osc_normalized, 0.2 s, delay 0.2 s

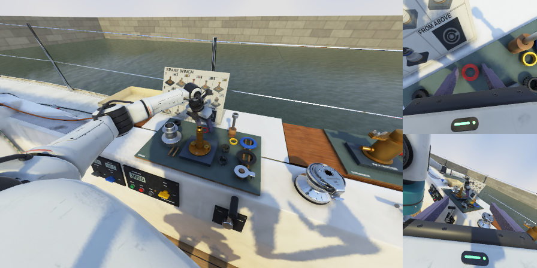R 258 -301 275, 49 87 -7, 86 -46 21, 128. L 660 357 28, 36 -4 -93, -10 -99 0, 70. Base. Head 33 40. Camera 141 46 495, 64 41 -65, 54 -84 0

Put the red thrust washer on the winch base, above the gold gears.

[0.000, 0.000, 0.000, 0.000, 0.000, 0.000, -1.00, 0.000, 0.000, 0.000, 0.000, 0.000, 0.000, 0.28, 0.000, 0.000, 0.000, 0.000, 0.000]
